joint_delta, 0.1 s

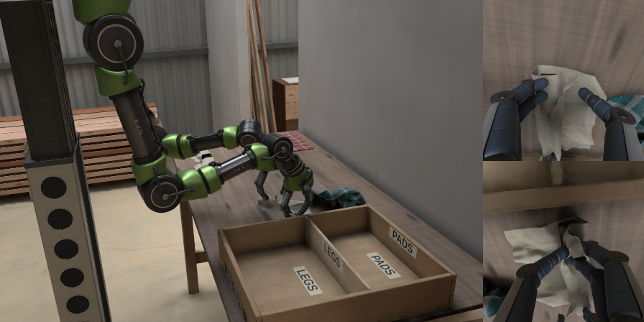R joints -9 4 101 -6 -68 -171, 546 -158 55, -4 0 -100, -100 0 4, 0, tips 0 -3 146, 12 21 146, -12 7 148. L joints -28 7 96 -22 -66 -148, 537 29 50, 4 1 -100, 100 5 4, 46, tips 0 32 146, 12 -31 146, -12 -31 146. Torso joints 707. Base. Camera 96 -1283 685, 23 91 -35, 96 -26 -4

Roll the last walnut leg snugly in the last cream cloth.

R507549447512449490500t500507497i500500500m500491496 L500498497497507503500t500500500i500500500m500500500 B500500500
